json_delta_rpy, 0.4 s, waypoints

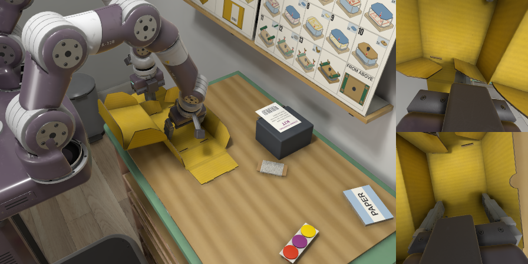R 433 -41 28, 0 42 -91, 100 0 0, 93. L 400 104 41, 0 0 -100, -100 0 0, 0. Base. Camera 43 -857 814, 35 66 -67, 85 -52 -6

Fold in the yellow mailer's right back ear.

{"right": {"position": {"x": -0.7, "y": 0.3, "z": -7.6}, "rotation": {"roll": -0.1, "pitch": -0.3, "yaw": -0.1}}, "left": {"position": {"x": -15.2, "y": -46.0, "z": -11.9}, "rotation": {"roll": -0.3, "pitch": -0.1, "yaw": 0.0}}, "base": {"forward": 0.1, "left": 0.0, "turn_left": 0.0}}
